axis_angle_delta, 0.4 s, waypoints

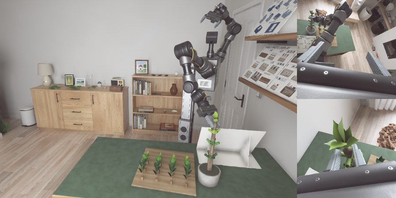R 198 -745 1180, 59 -53 -62, -67 -75 0, 31. L 30 -174 1772, -32 -74 -59, -93 13 35, 110. Base. Camera 248 -1785 1627, -39 87 -29, 91 41 1

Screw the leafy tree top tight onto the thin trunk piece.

right position: 0.0 -0.4 -0.1; rotation: 0.00 0.00 1.00 48.0
left position: 0.0 -0.2 0.0; rotation: 0.92 -0.21 0.34 0.1
base: 0.0 0.0 0.0
